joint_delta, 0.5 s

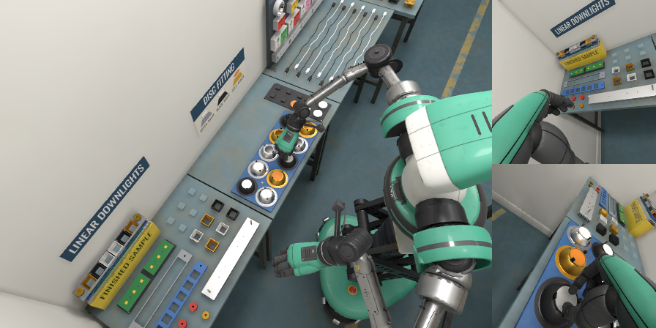R joints 46 84 -66 110 104 -38 -45, 408 -302 55, 0 0 -100, 57 82 0, 5, tips 15 32 124, 16 60 125, 6 43 74, -10 40 65, -21 39 59. L joints 77 62 -36 128 73 -106 53, 413 220 386, 0 0 -100, -100 0 0, 96, tips 15 12 123, 21 -106 124, 4 -106 125, -13 -107 122, -28 -104 102. Torso joints 290. Base. Camera 488 451 1318, 7 -49 -87, -100 -2 -7

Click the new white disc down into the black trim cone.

R488484493479501513483498t500501500i500500500m500500497r500500498l501500498 L503494495495496498499500 B500500500
